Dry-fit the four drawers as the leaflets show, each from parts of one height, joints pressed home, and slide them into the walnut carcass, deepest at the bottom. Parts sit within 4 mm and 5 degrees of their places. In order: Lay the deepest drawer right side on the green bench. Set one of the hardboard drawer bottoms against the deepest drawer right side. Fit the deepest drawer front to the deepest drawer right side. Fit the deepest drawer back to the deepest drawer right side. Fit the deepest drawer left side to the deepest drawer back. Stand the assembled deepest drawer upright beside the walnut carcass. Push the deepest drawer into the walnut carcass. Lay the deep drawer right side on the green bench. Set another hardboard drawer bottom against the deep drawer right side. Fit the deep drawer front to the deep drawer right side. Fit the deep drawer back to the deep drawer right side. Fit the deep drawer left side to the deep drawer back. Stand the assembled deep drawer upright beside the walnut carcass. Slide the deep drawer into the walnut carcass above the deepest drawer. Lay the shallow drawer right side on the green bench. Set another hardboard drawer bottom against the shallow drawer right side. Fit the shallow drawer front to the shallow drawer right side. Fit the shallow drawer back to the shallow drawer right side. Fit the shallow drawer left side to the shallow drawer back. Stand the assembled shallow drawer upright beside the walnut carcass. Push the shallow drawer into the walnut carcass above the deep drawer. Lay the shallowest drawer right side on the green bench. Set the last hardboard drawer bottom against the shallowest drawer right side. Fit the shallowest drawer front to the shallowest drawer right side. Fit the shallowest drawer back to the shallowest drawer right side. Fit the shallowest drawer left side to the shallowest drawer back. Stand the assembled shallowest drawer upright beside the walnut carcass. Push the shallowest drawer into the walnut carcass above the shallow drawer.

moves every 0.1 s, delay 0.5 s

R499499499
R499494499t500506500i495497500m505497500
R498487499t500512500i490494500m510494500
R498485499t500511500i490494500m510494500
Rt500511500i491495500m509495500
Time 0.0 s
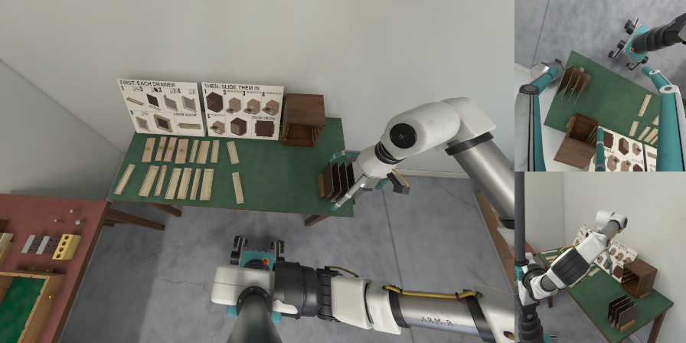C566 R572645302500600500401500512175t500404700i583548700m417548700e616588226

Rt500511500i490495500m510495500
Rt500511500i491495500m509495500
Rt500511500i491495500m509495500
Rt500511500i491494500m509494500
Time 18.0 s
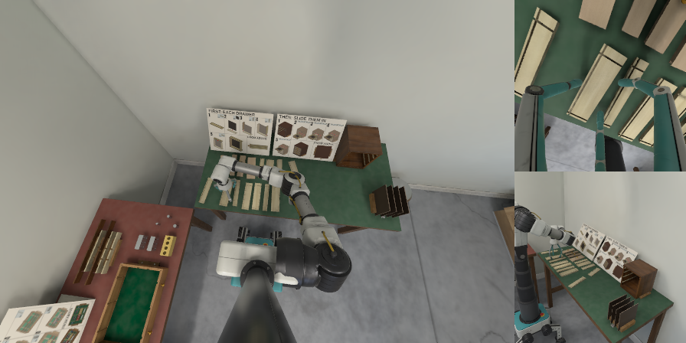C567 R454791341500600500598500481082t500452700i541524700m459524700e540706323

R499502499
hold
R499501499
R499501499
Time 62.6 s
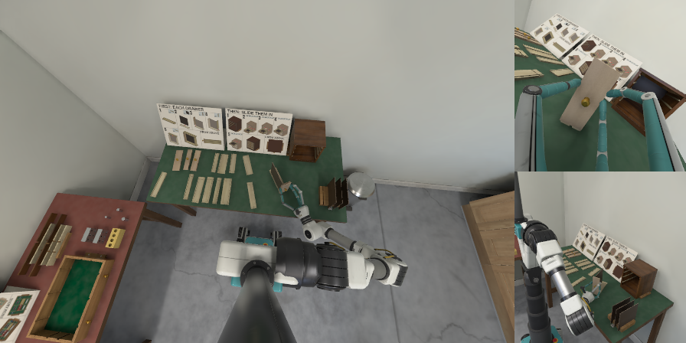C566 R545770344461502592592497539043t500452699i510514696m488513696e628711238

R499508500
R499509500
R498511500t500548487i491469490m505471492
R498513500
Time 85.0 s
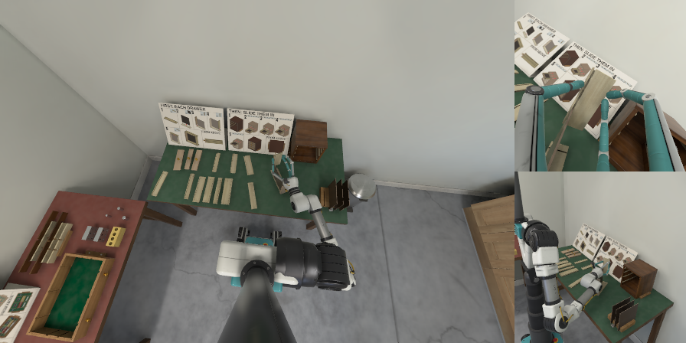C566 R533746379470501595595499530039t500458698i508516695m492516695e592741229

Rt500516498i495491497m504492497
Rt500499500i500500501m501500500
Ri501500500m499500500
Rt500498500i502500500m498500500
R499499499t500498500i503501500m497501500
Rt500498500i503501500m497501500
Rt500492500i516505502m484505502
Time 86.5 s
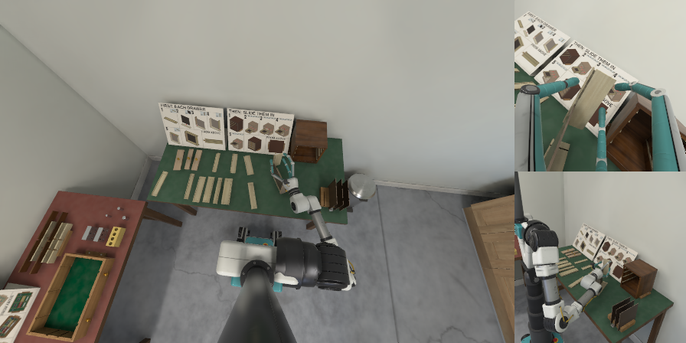C566 R533746379470501595595499530080t500446699i535523699m464523699e592741228

R503484491494491481500e533482505
R500484498492486471500e547474525
R498483504491482464500e558465544
R497484506491479461500e561456558
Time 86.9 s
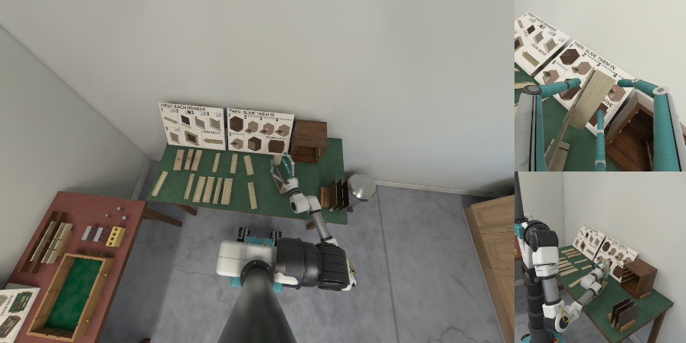C566 R533746378470502595595498530081t500451699i539523699m461523699e594740228

R497484506490478459500e556451567
R496484506490478459500
R495484506490477460500
R494484507489477461500
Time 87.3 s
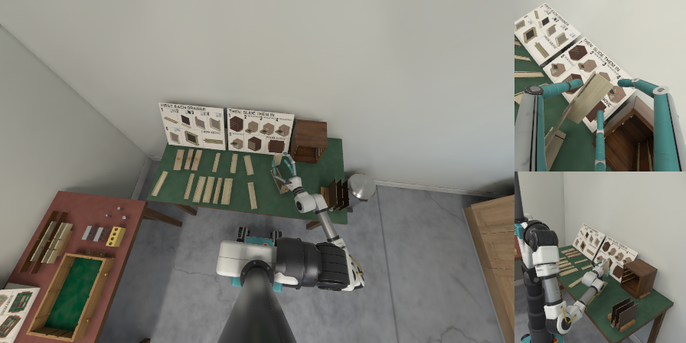C566 R533742376461516591589479541079t500453699i540523699m460523699e606733234

R494484507487476462500
R493483508485476463500
R492483508483477465500e478469584
R491483508480478467500e471463585
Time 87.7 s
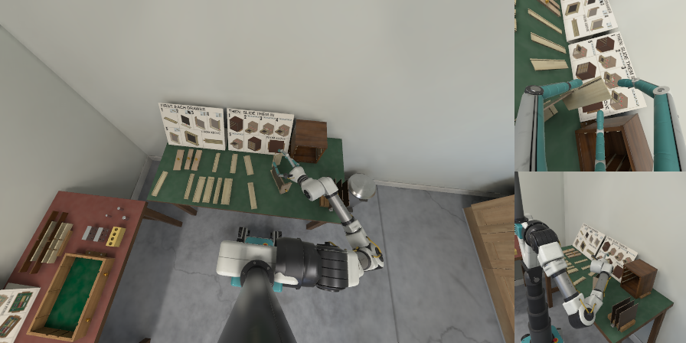C566 R531739377455545577558449564079t500453699i540523699m460523699e620719257

R491484508478479469500e464459582
R491485508475481472500e460450578
R491487508473484475500e458441572
R492488508473488478500e460439561
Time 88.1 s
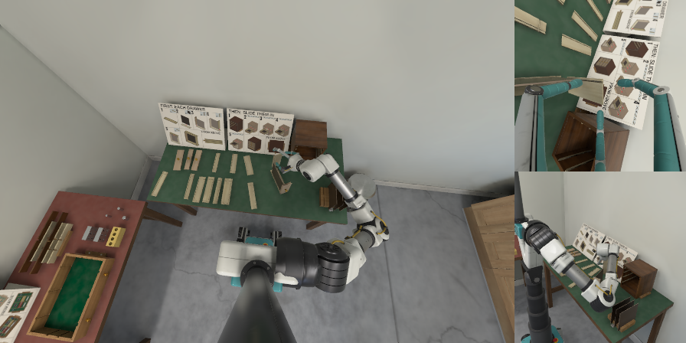C566 R530737378463574557513444582079t500453699i540523699m460523699e618708284

R494490507477493483500e464446547
R496492504483496489500e473463530
R498495501491499494500
hold
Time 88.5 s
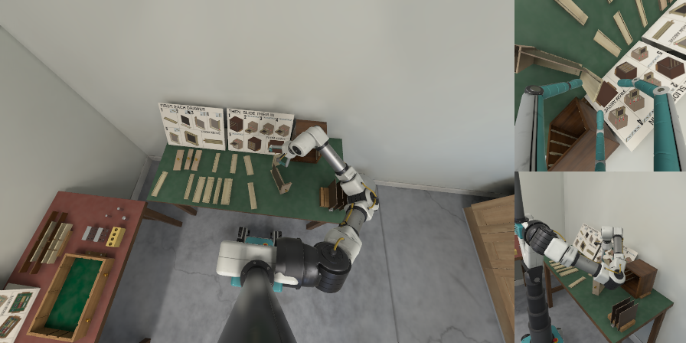C567 R529734379482594528476469592079t500453699i540523699m460523699e605692311

R500499499499500499500
hold
hold
Rt500503500i498499500m502499500
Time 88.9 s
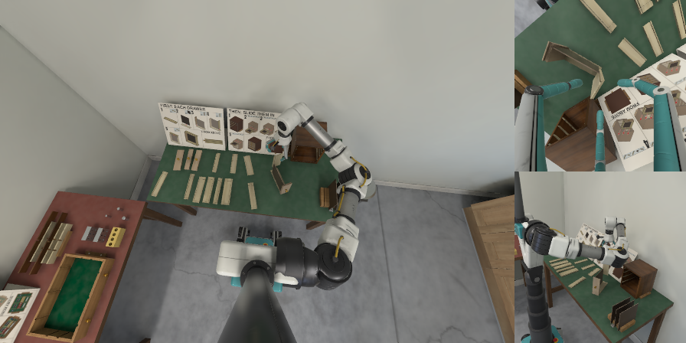C567 R529731379499600501464498593079t500453699i540523699m460523699e596678323

Rt500508500i493496500m507496500
Rt500512500i490494500m510494500e504494499
Rt500512500i490494500m510494500
Rt500512500i490494500m510494500
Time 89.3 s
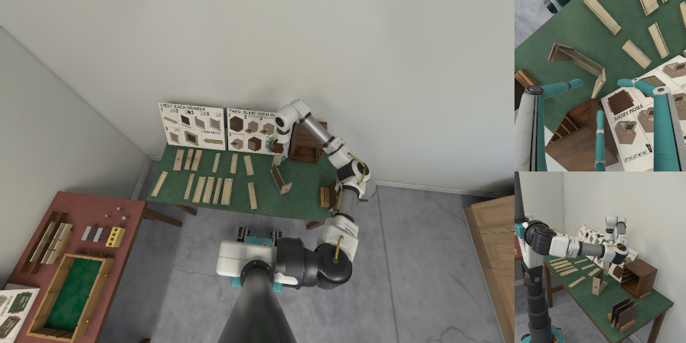C567 R529731379500600499464501593079t500453699i540523699m460523699e595677324

Rt500512500i490494500m510494500
Rt500501500i499499500m501500500
Rt500508498i490494497m510494497
Rt500503500i498499500m502499500
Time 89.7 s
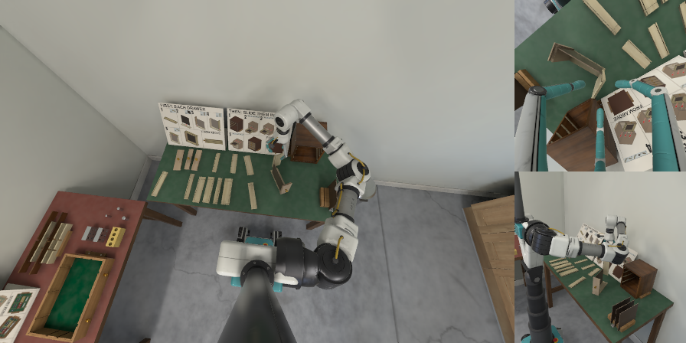C567 R529731379500600500464501593060t500464699i531518699m469518699e596676324

Rt500504501i497498501m502498501
Rt500503500i496498500m503498500
Rt500515495i480489493m519489493
Rt500502499i497498499m503499499
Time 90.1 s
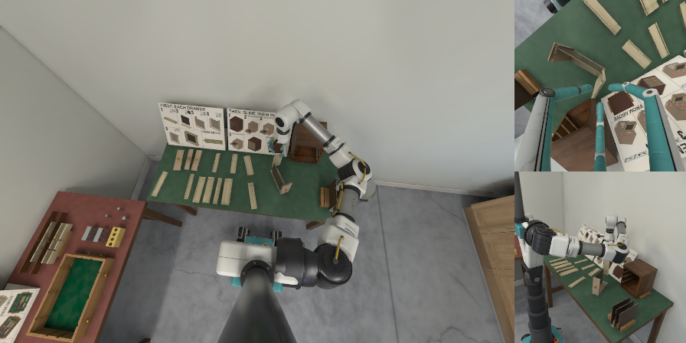C567 R529731379500600500464501593040t500474699i523513699m477513699e596675324

Rt500494502i507504503m494504503
Re502495500
Re504490500
R499498499
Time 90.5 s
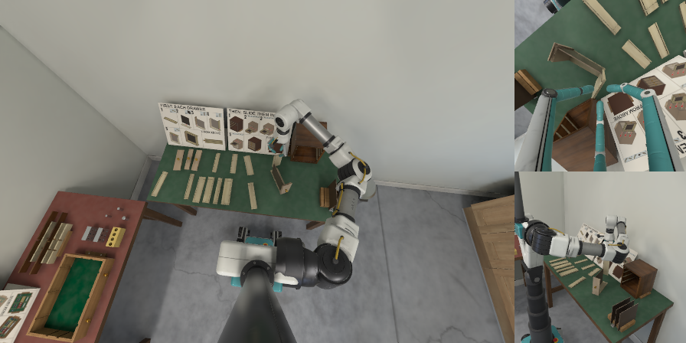C567 R529731379500600500464501593023t500482699i515509698m484509698e596675324

Re504490500
hold
hold
hold
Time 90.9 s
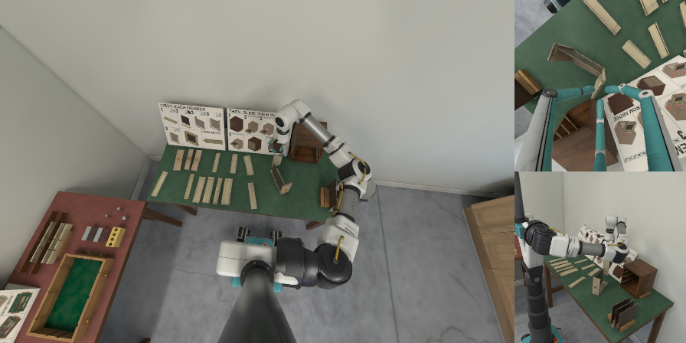C567 R529731379500600500464501593027t500480699i517510700m483510699e596674324

hold
R499499499
R498504500
R497509500501500501500
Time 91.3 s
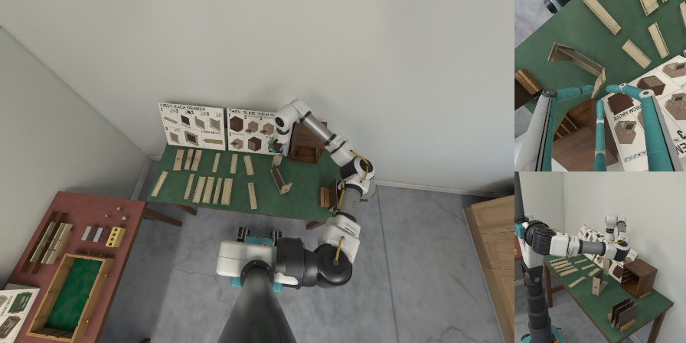C567 R529731379501600500464501593028t500480699i517510700m483510700e597671324

R497514500
R498515500
R498514499
R499512499
R499508499
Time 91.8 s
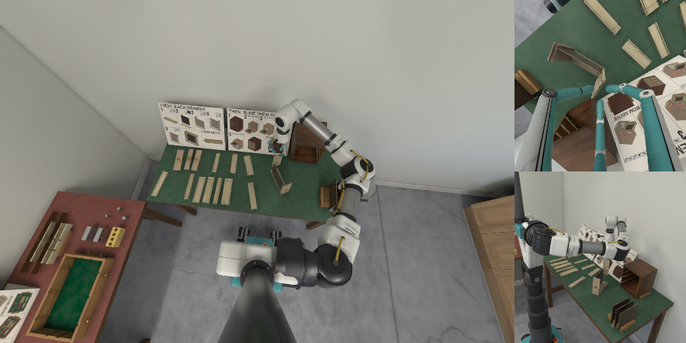C567 R529732380500600500464500593028t500480699i517510700m483510700e597672324

R499504499
hold
hold
hold
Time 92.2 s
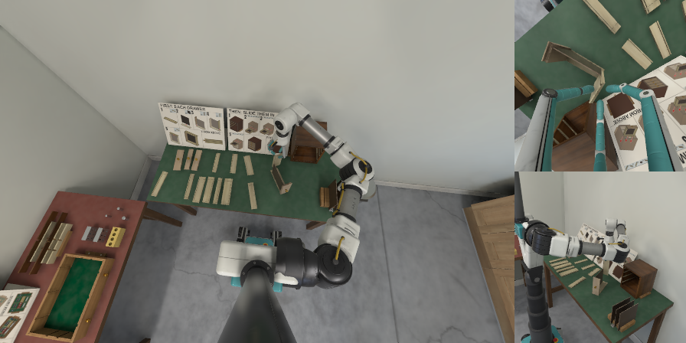C567 R528737380499600500464500593028t500480699i517510700m483510700e597674323

hold
hold
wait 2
Rt500505500i495497500m504497500
hold
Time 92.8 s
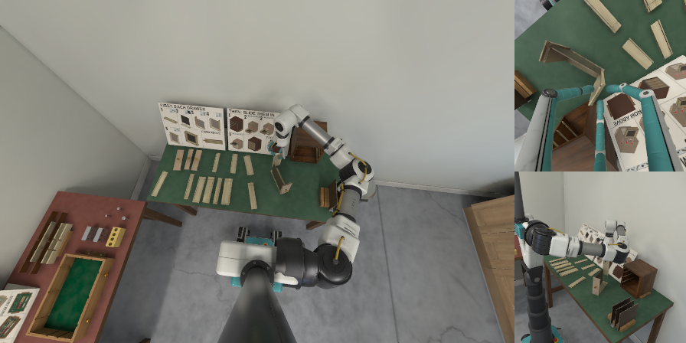C567 R528738380499600500464500593028t500480699i517510700m483510700e597675323

Rt500505500i495497500m505497500
Rt500505500i495497500m505498500
Rt500501500i495497500m505498500
Rt500499500i495497500m505497500
Ri495497500m504497500
Ri494497500m504497500
Rm505497500
